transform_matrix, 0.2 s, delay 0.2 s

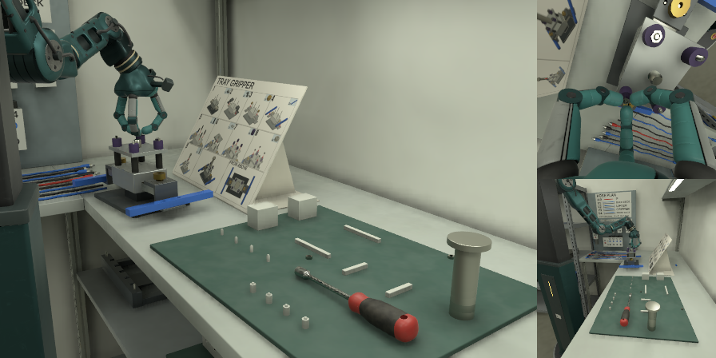R 503 -274 147, -1 1 -100, -25 97 1, 12, tips 0 -15 136, 13 7 136, -13 7 136. Base. Camera -734 -200 361, 92 -29 -26, -30 -95 0
matrix: -0.969 -0.249 -0.009 0.503 -0.249 0.969 0.006 -0.274 0.007 0.008 -1.000 0.147; gripper: 0.012; thumb: 0.000 -0.015 0.136; index: 0.013 0.007 0.136; middle: -0.013 0.007 0.136
base: 0.000 0.000 0.000

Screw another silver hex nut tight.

matrix: -0.720 -0.694 0.000 0.503 -0.694 0.720 -0.001 -0.275 0.001 -0.001 -1.000 0.147; thumb: 0.000 -0.014 0.136; index: 0.013 0.006 0.136
